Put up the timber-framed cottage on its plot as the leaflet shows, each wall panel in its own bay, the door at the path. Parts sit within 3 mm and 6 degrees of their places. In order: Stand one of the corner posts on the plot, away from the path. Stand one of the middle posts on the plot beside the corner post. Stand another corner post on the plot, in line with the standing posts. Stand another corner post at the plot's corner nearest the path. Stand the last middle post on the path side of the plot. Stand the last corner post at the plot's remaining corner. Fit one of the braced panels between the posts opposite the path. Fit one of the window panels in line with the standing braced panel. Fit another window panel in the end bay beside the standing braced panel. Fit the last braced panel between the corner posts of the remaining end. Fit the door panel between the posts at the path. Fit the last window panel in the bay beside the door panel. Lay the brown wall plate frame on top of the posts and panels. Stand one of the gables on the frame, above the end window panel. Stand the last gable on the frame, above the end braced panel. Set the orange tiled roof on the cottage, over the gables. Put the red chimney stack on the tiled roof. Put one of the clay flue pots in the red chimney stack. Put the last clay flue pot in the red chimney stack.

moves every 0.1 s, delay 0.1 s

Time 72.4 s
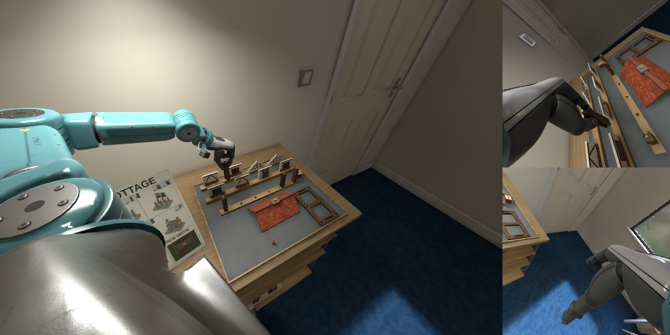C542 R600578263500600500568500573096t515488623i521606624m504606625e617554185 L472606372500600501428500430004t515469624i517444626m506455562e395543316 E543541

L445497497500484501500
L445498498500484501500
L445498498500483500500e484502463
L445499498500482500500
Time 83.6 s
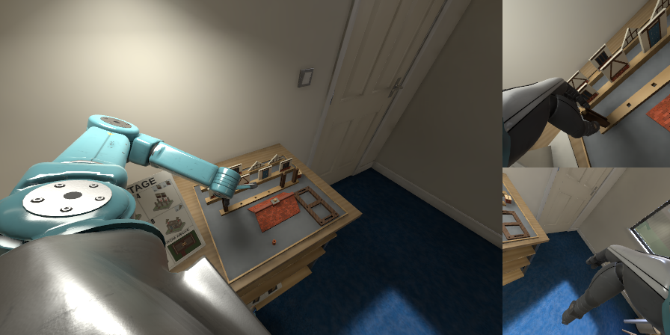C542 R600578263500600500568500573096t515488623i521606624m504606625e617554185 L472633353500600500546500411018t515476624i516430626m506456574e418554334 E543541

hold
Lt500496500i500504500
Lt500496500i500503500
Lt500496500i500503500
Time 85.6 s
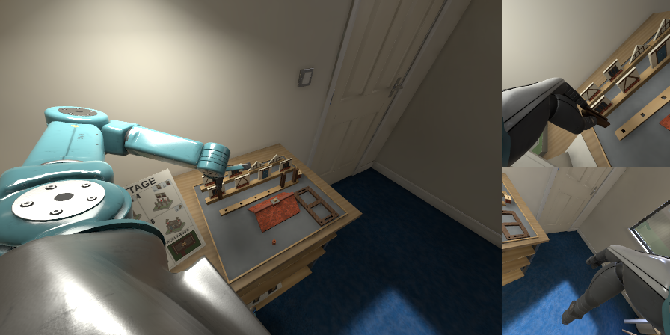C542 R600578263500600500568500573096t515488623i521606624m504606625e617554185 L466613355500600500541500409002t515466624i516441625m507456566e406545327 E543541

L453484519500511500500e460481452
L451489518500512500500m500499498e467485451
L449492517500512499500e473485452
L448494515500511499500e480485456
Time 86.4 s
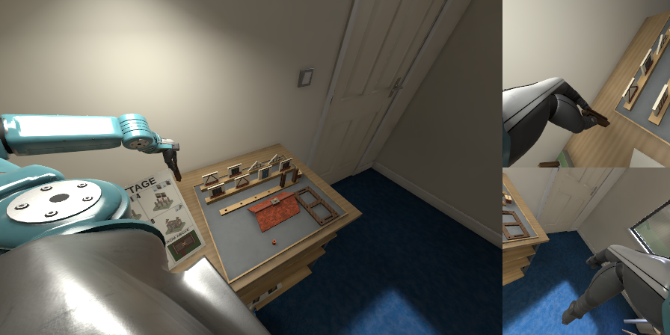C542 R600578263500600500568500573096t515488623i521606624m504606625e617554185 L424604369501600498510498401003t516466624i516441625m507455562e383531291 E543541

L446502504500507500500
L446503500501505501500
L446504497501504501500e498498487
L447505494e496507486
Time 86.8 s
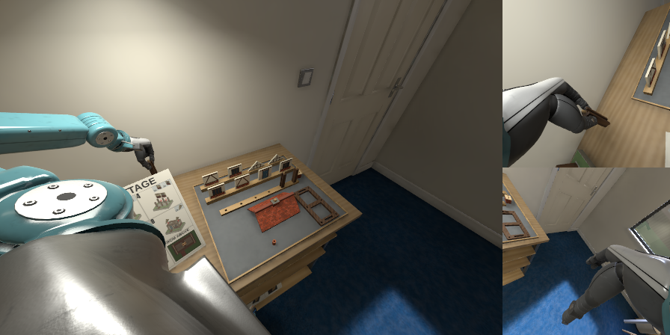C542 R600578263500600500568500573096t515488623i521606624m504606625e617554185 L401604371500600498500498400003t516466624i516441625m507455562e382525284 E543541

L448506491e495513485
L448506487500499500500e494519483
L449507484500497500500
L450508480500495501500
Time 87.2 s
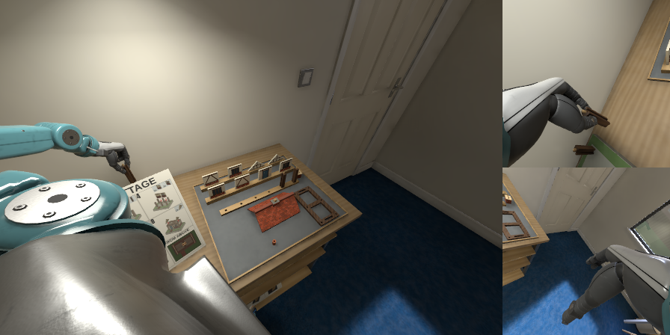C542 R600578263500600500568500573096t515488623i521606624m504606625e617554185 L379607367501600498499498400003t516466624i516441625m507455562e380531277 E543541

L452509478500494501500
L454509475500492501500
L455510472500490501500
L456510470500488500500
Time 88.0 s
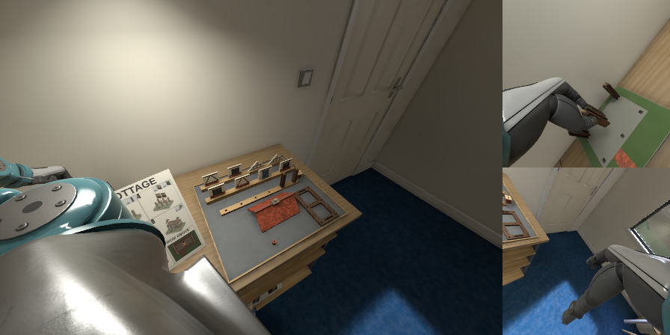C542 R600578263500600500568500573096t515488623i521606624m504606625e617554185 L340615344500600500527500404003t516466624i516441625m507455562e379544263 E543541

L469516467501484501500
L480517478500489500500
L491516490
L498511498
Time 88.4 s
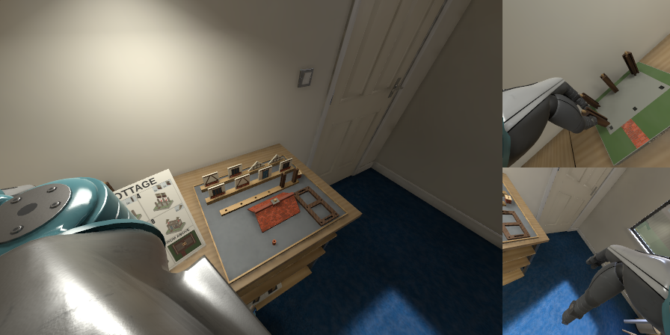C542 R600578263500600500568500573096t515488623i521606624m504606625e617554185 L327622331500600500547500412003t516466624i516441625m507455562e380548258 E543541

L500504500500500501500
hold
hold
hold
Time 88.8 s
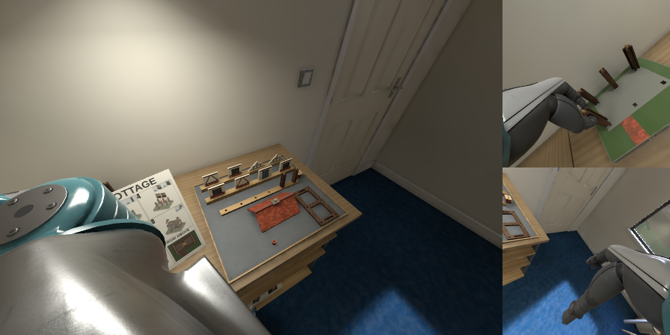C542 R600578263500600500568500573096t515488623i521606624m504606625e617554185 L326624331500600500547500412003t516466624i516441625m507455562e380549259 E543541

L501502500500499500500
L501504499501498500500
L501506499
L501508500
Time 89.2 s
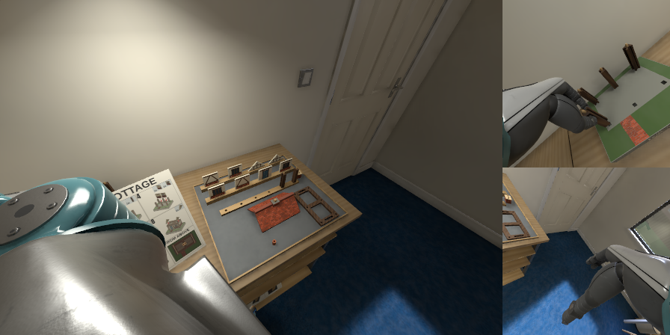C542 R600578263500600500568500573096t515488623i521606624m504606625e617554185 L326625330499600501548501412003t516466624i516441625m507455562e380549258 E543541

L500509500
L500508500e500503503
hold
L500501500
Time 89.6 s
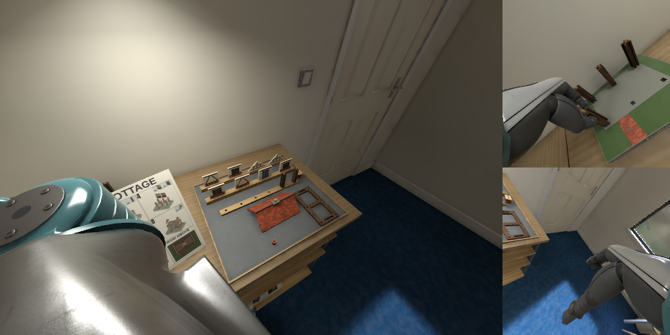C542 R600578263500600500568500573096t515488623i521606624m504606625e617554185 L327629330500600501549501413003t516466624i516441625m507455562e380551259 E543541

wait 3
Lt501494498i501506498
Lt500499500i500501500
Lt500501500i500499500
Lt500502500i500498500
Lt500502500i500498500
Lt500503500i500497500
Lt500508500i499492500m500501504
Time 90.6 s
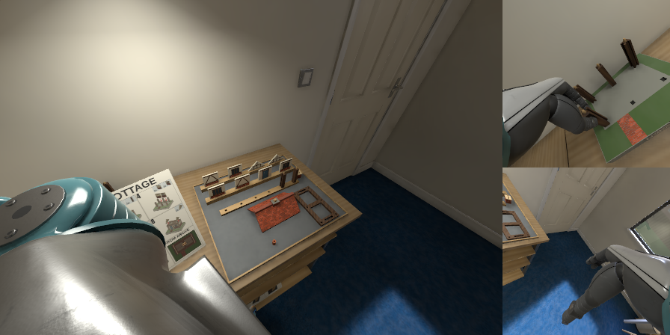C542 R600578263500600500568500573096t515488623i521606624m504606625e617554185 L327629330499600501549501413006t515468624i516439625m507455562e380551259 E543541

Lt500507500
Lm500501508
Li500498500m500500505
hold
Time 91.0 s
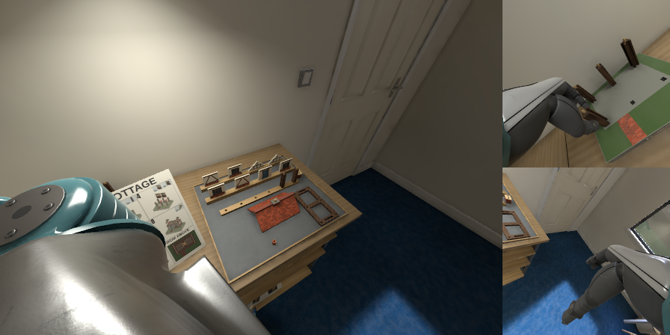C542 R600578263500600500568500573096t515488623i521606624m504606625e617554185 L327629330500600501549501413016t515475625i515431625m507456567e380551259 E543541

Lm499500502
L500496500m499500502
L500487500
L500478500m500500502
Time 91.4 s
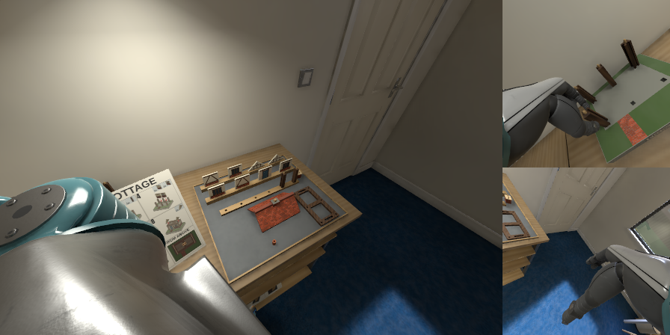C542 R600578263500600500568500573096t515488623i521606624m504606625e617554185 L327628330500600501549501413017t515476624i515430625m506456571e380551259 E543541

L500472500m500500502
L506474506500504500500m500500502e499481499
L517481516501510500500m500500502
L528488526501516499500
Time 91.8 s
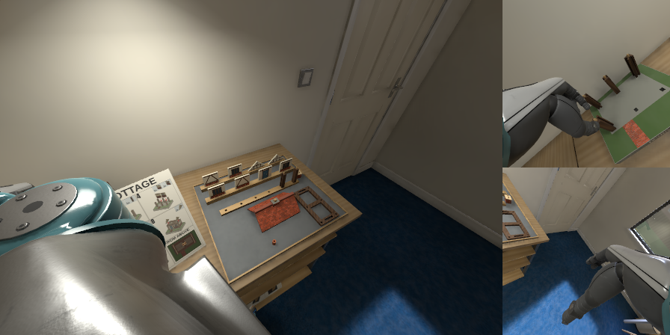C542 R600578263500600500568500573096t515488623i521606624m504606625e617554185 L328617332499600501545501411017t515476625i515430625m506457573e380543257 E543541

L533492530501518499500
L537495532501519499500
L540496533501520499500
L542497533501520499500
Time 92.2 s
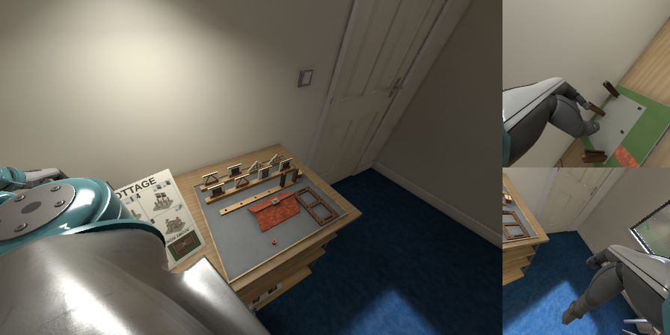C542 R600578263500600500568500573096t515488623i521606624m504606625e617554185 L343614345501600502520502402017t515476625i515430625m506457574e379544260 E543541

L545497533502519499500
L546498532501518499500
L547498531501516499500e499499523
L548498530501515499500
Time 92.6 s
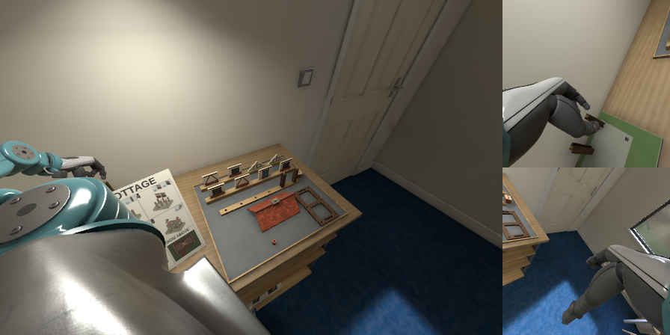C542 R600578263500600500568500573096t515488623i521606624m504606625e617554185 L363612359503600504492504400017t515476625i515430625m506457574e379546267 E543541

L549498528501514499500
L550499527501512499500
L550499526501511500500
L551499524500509500500
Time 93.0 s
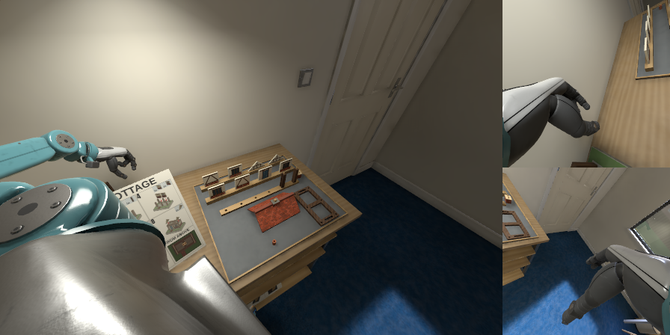C542 R600578263500600500568500573096t515488623i521606624m504606625e617554185 L384612371504600504473505404017t515476625i515430625m506457574e379545277 E543541

L552499523500508499500
L553499521500506499500
L553500519501505500500
L553500517
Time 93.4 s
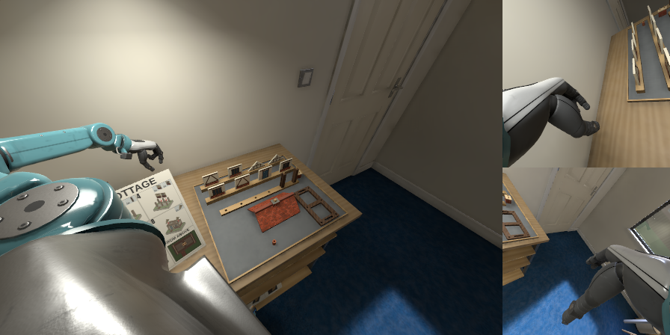C542 R600578263500600500568500573096t515488623i521606624m504606625e617554185 L406612381505600503463505407017t515476625i515430625m506457574e382542289 E543541

L554500516
L555500515e513499530
L555500513500499499500
L556500511500497499500
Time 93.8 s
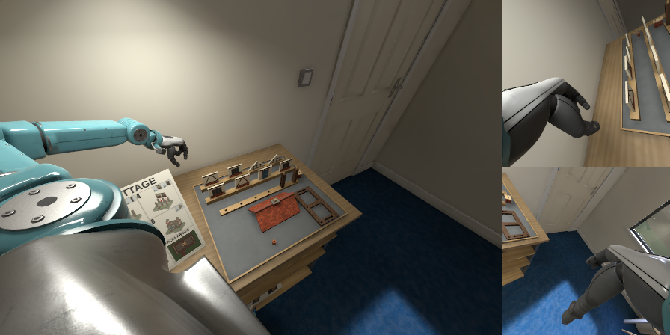C542 R600578263500600500568500573096t515488623i521606624m504606625e617554185 L429612387505600504461505408017t515476625i515430625m506457574e386539302 E543541

L556501509500495500500
L556501508500493501500
L556500507500492500500
L557500505500491500500
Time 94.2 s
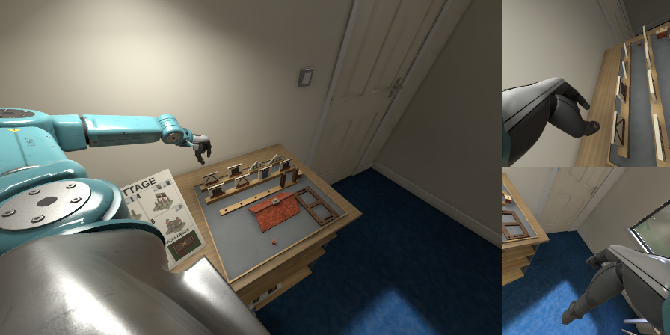C542 R600578263500600500568500573096t515488623i521606624m504606625e617554185 L454612391504600504468505405017t515476625i515430625m506457574e394541315 E543541

L557501503500489500500
L557502502500488500500
L557502500499487501500
L557503498499486501500
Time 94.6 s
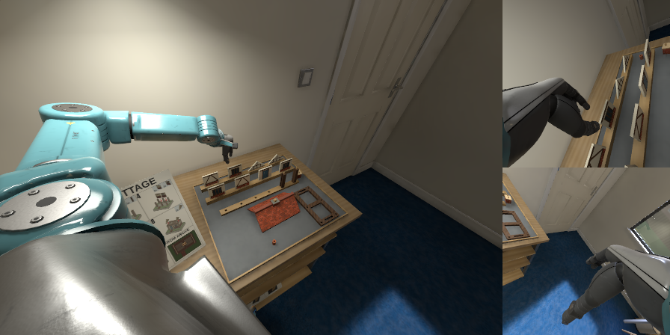C542 R600578263500600500568500573096t515488623i521606624m504606625e617554185 L478613392503600504484504401017t515476625i515430625m506457574e408545329 E543541

L557503497499484500500e556507528
L557503496499483500500e561506524
L556503495499482501500e566506519
L556504493499482501500e567508512
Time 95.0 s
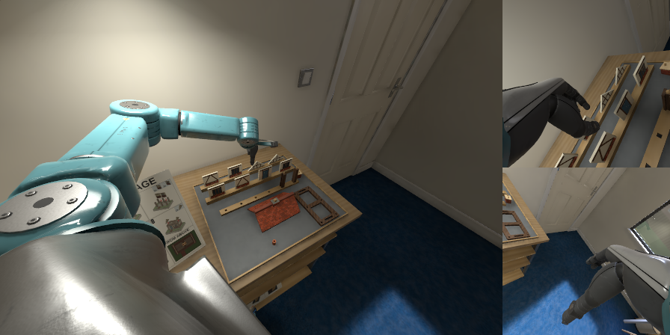C542 R600578263500600500568500573096t515488623i521606624m504606625e617554185 L502614391502600502508502400017t515476625i515430625m506457574e432548341 E543541

L555505492499481501500e568508505
L552507492499481501500e568509498
L550508492500481500500e568510492
L539511492500485500500
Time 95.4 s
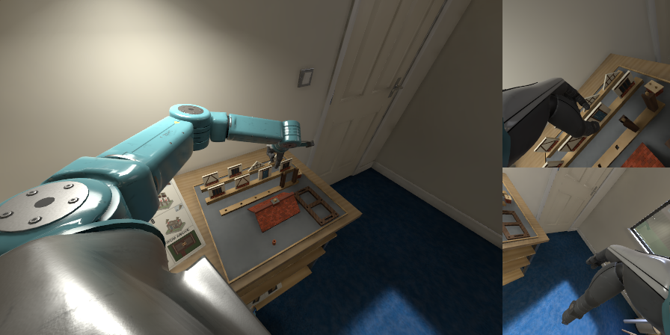C542 R600578263500600500568500573096t515488623i521606624m504606625e617554185 L525617388500600500535500406017t515476625i515430625m506457574e461551344 E543541

L523515494500491500500
L509513498500496500500
L502507500
hold
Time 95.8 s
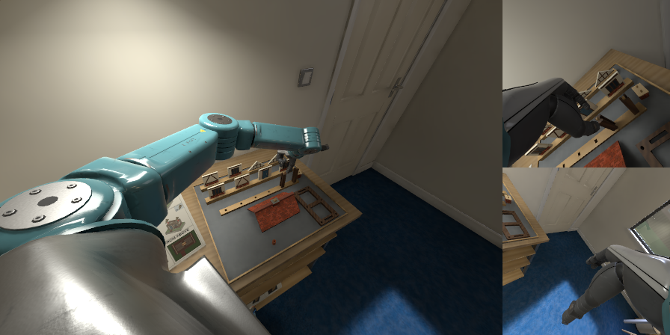C542 R600577263500600500568500573096t515488623i521606624m504606625e617554185 L534621386500600500547500412017t515476625i515430625m506457574e478555340 E543541

hold
hold
hold
L500506500
L501513499
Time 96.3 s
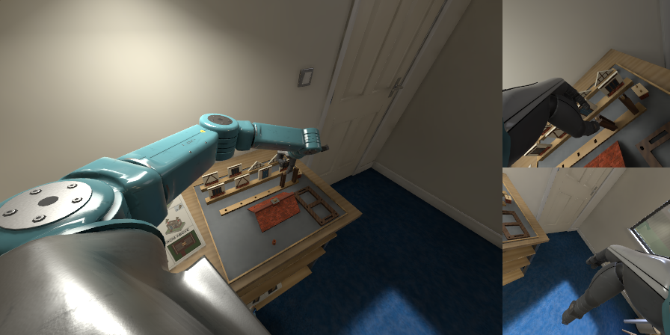C542 R600577263500600500568500573096t515488623i521606624m504606625e617554185 L534622386500600500546500411017t515476625i515430625m506457574e478556340 E543541

L501518499500499500500
L501519500
L501518500
L500514500
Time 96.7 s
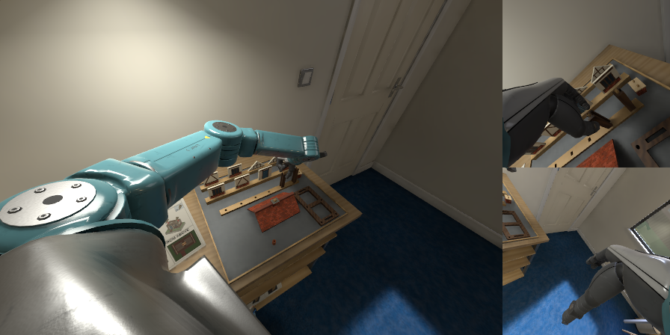C542 R600578263500600500568500573096t515488623i521606624m504606625e617554185 L534629385500600500547500412017t515476625i515430625m506457574e480559338 E543541

L500509500
L500503500
hold
hold
hold
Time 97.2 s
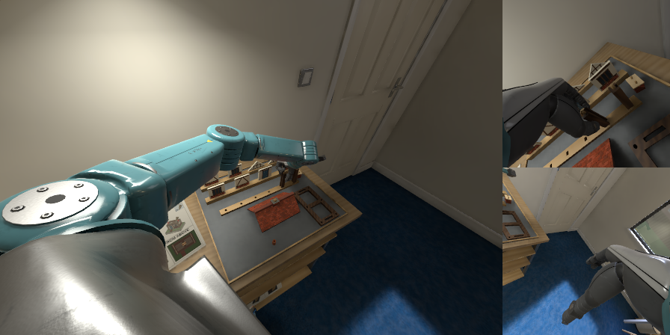C542 R600577263500600500568500573096t515488623i521606624m504606625e617554185 L534632385500600500547500412017t515476625i515430625m506457574e481562337 E543541

hold
Lt500495500i500505500
hold
Lt500495500i500505500
Lt500495500i500505500
Lt500496500i500505500
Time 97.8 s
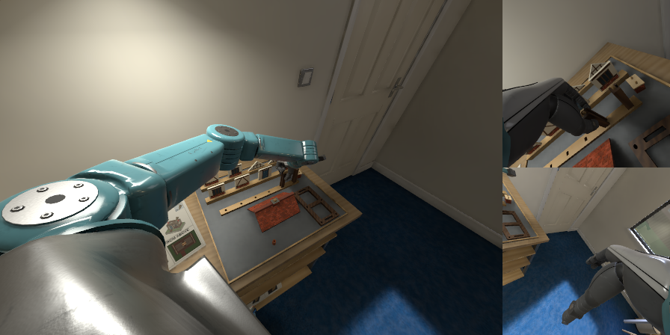C542 R600577263500600500568500573096t515488623i521606624m504606625e617554185 L534632385500600500547500412011t515471625i515435625m506457574e481562337 E543541

Lt500496500i500505500
Lt500495500i501506500
Lt500499500i500502500
Lt500495498i501505498m500500499
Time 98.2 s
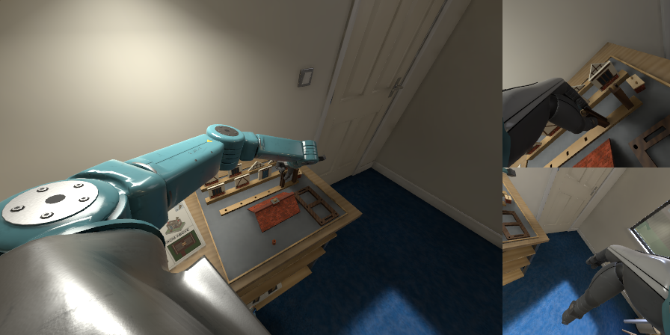C542 R600577263500600500568500573096t515488623i521606624m504606625e617554185 L534632385500600500547500412005t515468625i515439626m506457574e481562337 E543541

Lt501490496i502510496m500500497
Lt501486495i502513495
Lm500500497
L500496500m500500497
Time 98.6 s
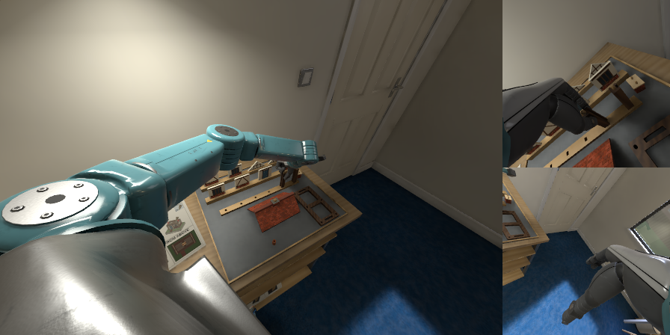C542 R600577263500600500568500573096t515488623i521606624m504606625e617554185 L534632385500600500547500412003t515467624i516441625m506456572e481562337 E543541

L500489500m500500497
L500481500m500500497
L500475500
L494471500m500500497e488482508
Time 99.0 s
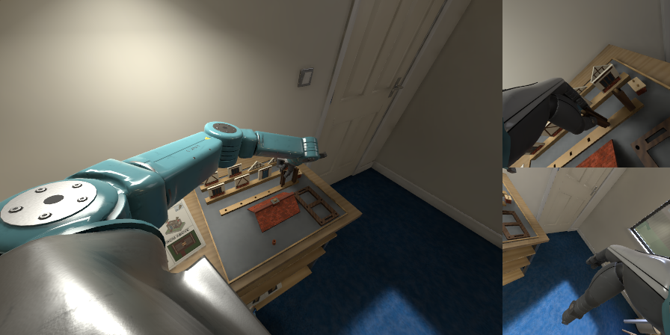C542 R600577263500600500568500573096t515488623i521606624m504606625e617554185 L534628385500600500547500412003t515466624i516441625m506456569e480559338 E543541

L484468501499501500500e477479511
L471469502498501499500
L458474503498501499500m500500497
L450480503498501499500
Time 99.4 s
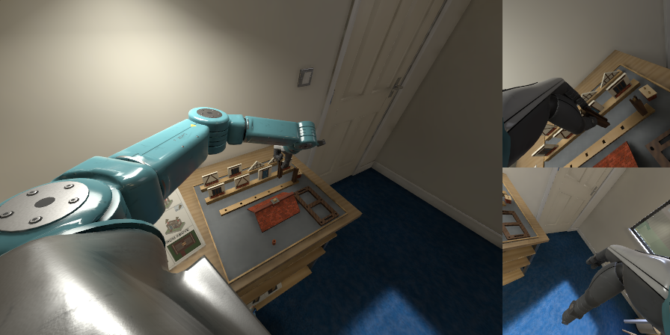C542 R600578263500600500568500573096t515488623i521606624m504606625e617554185 L527615386501600499546499411003t515466624i516441625m506456566e470552342 E543541

L447485503498502499500
L446488504498502499500m500499498
L445490504498502499500
L445492503498502499500e446491489
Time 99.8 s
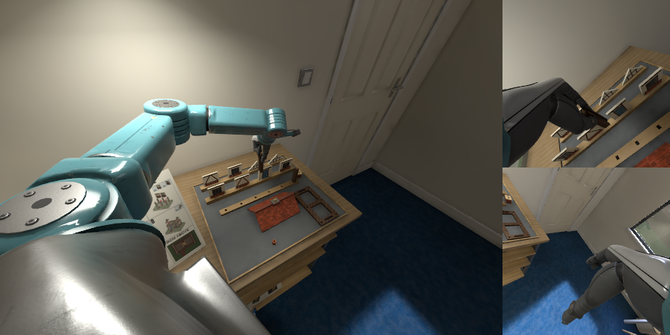C542 R600578263500600500568500573096t515488623i521606624m504606625e617554185 L505608387503600497544496410003t515466624i516441625m506456564e446548344 E543541

L444494503499502499500e450491486
L445495503499502499500
L444496502498502500500
L444497501498502500500
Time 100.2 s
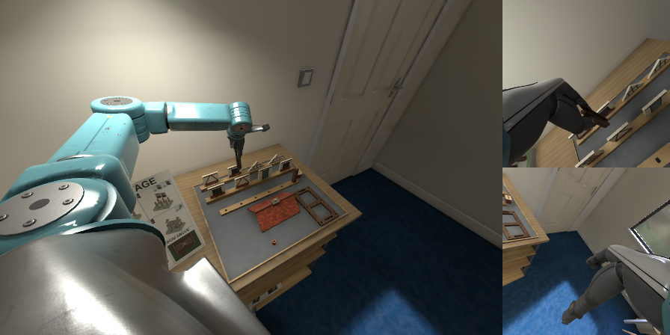C542 R600578263500600500568500573096t515488623i521606624m504606625e617554185 L482605388504600496541494409004t515466624i516441625m506455562e423545338 E543541

L444497500499502500500
L445498499499502500500
L445499499500502499500
L445499498500502499500
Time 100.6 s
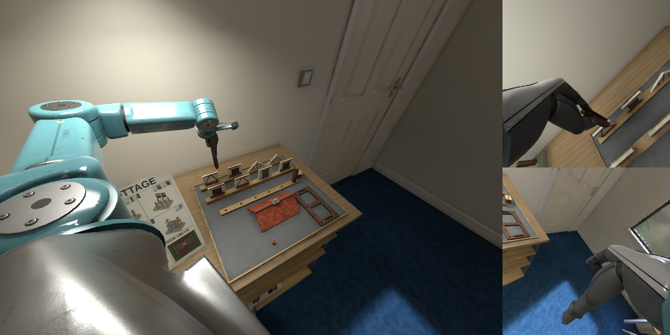C542 R600578263500600500568500573096t515488623i521606624m504606625e617554185 L458604388504600494538493408004t515466624i516441625m506455562e405543327 E543541

L444500496500502500500
L444500494e474499467
L445501492500501500500e477499466
L446502491500501500500e479497465
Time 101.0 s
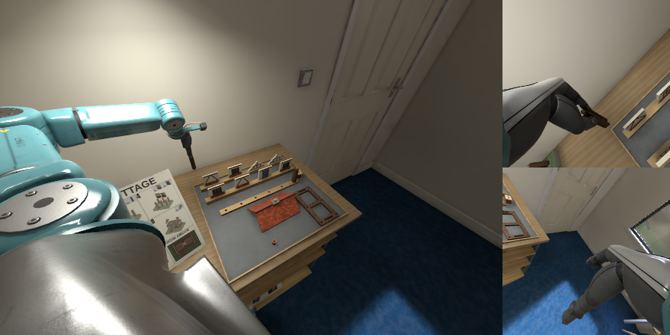C542 R600578263500600500568500573096t515488623i521606624m504606625e617554185 L434604387505600494536493407004t515466624i516441625m506455562e392541312 E543541

L445502489e482495466
L446502487e485495467
L446503485500500501500e487495467
L448504483501500501500e489498468
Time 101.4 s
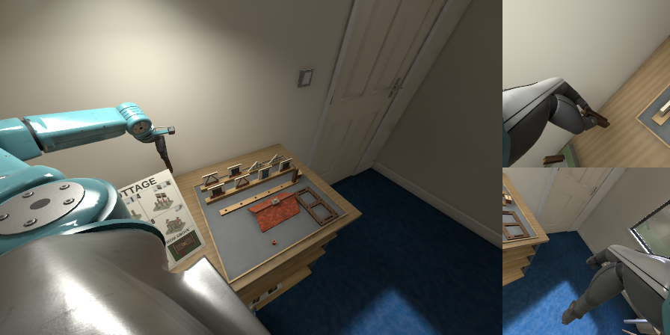C542 R600578263500600500568500573096t515488623i521606624m504606625e617554185 L411605382505600494535493407004t515466624i516441625m506455562e385539298 E543541

L448504481e491497469
L449505478501499501500e493497470
L450505476501498501500e494499470
L452507473501498501500e495500470
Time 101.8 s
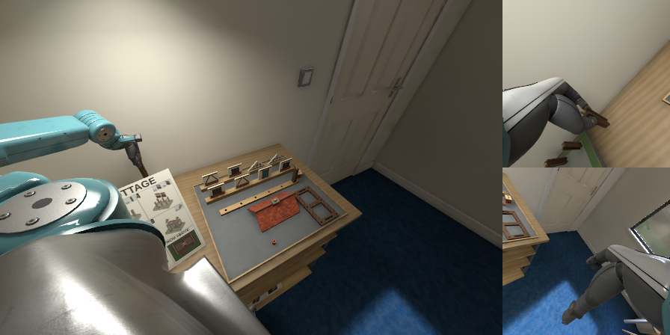C542 R600577263500600500568500573096t515488623i521606624m504606625e617554185 L388606374504600495535494407004t515466624i516441625m506455562e381538284 E543541

L453508471501497501500e497500471
L454508469501497501500e498502472
L456509468501497501500e499504472
L458510466501496501500
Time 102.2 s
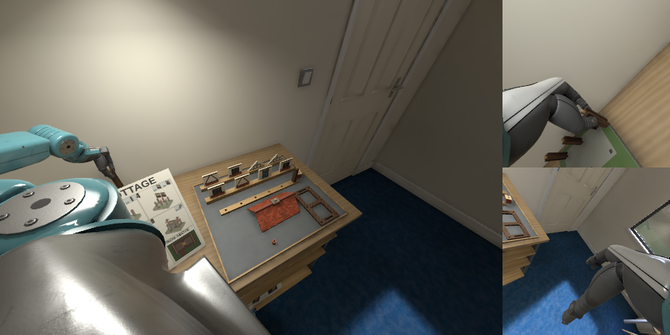C542 R600577263500600500568500573096t515488623i521606624m504606625e617554185 L368609362502600497539496408004t515466624i516441625m506455562e379538272 E543541

L460513464501495501500t502488496e501499477
L464516464501496501500e502490483
L467521466501496502500e501487494
L475522474501496502500e501489500
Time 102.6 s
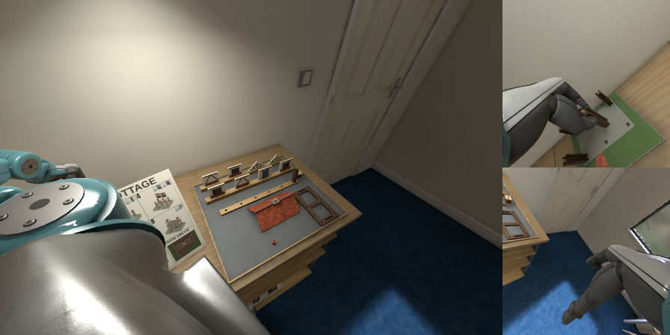C542 R600578263500600500568500573096t515488623i521606624m504606625e617554185 L351615347501600499544498410004t516466624i516441625m506455562e379538262 E543541

L488521487e500494508
L496516496e499498511
L500508500e500498506
L500502500e500499502
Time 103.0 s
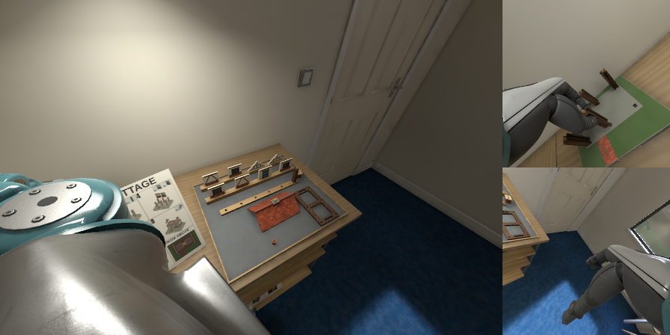C542 R600578263500600500568500573096t515488623i521606624m504606625e617554185 L344624340500600500547500412004t516466624i516441625m506455562e379535264 E543541

Le500500501
hold
hold
hold
L500501500501500500500
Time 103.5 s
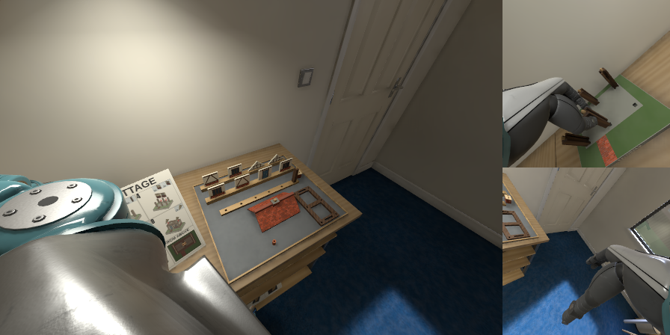C542 R600578263500600500568500573096t515488623i521606624m504606625e617554185 L344624340500600500547500412004t516466624i516441625m506455562e379535265 E543541

L501502499502500500500
L501502499502500500500
L501503499502500501500
L501506499
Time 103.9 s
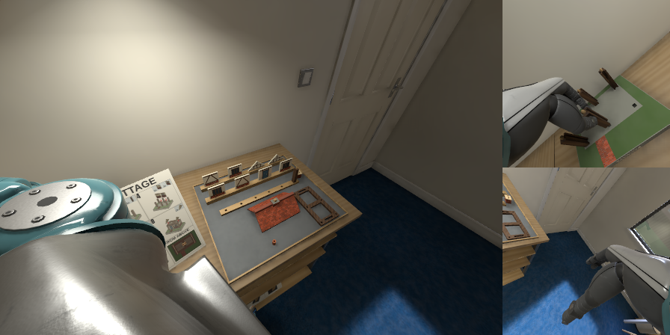C542 R600578263500600500568500573096t515488623i521606624m504606625e617554185 L344625340499600502547502412004t516466624i516441625m506455562e379535264 E543541

L500508500501500500500
L500509500
L500508500
L500505501
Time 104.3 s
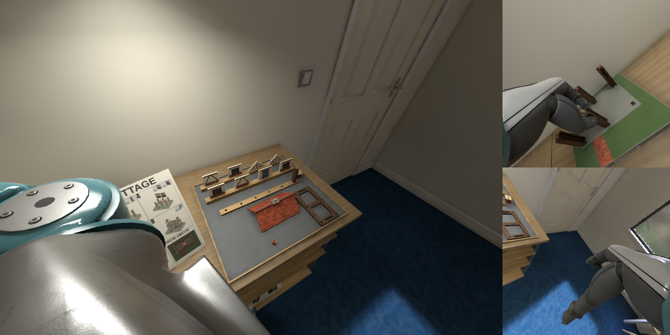C542 R600578263500600500568500573096t515488623i521606624m504606625e617554185 L344628340499600503547503412004t516466624i516441625m506455562e379537264 E543541

hold
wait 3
Lt501494498i501506498
Lt500500501i500501500
Lt500501500i500499500
